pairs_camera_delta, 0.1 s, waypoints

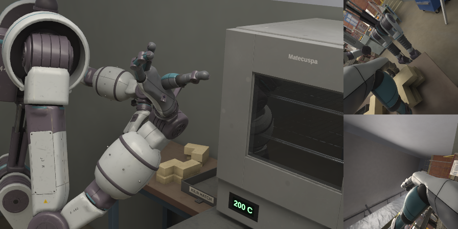R 11 -113 1091, 51 -31 -80, -84 -35 -41, 119, tips 21 -14 152, 30 130 154, 6 130 155. L -133 156 2027, 27 94 21, 63 -34 70, 101, tips 21 4 154, 30 -116 154, 6 -119 154. Base. Camera 1642, 3 -95 -31

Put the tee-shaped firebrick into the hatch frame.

R: position x=+0 y=+0 z=+1 rotation rx=+0.3 ry=-0.5 rz=-0.2 thumb thumb_x=+0 thumb_y=+0 thumb_z=+0 index index_x=+0 index_y=+0 index_z=+0 middle middle_x=+0 middle_y=+0 middle_z=+0 | L: position x=+0 y=+0 z=+0 rotation rx=+0.1 ry=+0.0 rz=-0.1 grip=-9 thumb thumb_x=+0 thumb_y=-6 thumb_z=+0 index index_x=+0 index_y=+2 index_z=+0 middle middle_x=+0 middle_y=+7 middle_z=+0 | base forward=+0 left=+0 turn_left=+0.0
